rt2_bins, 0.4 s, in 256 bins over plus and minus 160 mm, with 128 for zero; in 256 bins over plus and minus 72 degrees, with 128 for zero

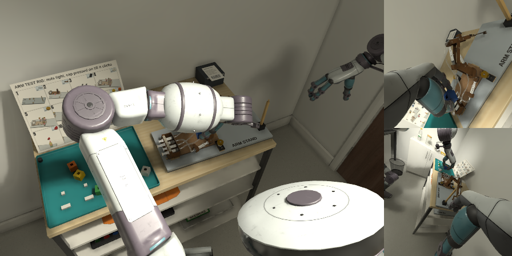R 805 -449 222, 0 1 -100, 9 100 1, 119, tips 21 -14 152, 30 130 154, 6 130 155. L 686 102 181, -5 46 -89, -100 -7 2, 25, tips 21 -35 153, 33 -81 154, 9 -80 154. Base. Camera -36 240 1015, 66 -9 -75, -10 -99 4

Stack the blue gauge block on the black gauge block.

0 128 128 128 128 128 128 0 128 128 128 128 128 128 128 128 128 149 80 141 128 127 100 233 128 128 128 128 128 128 128 128 128 128 128 128
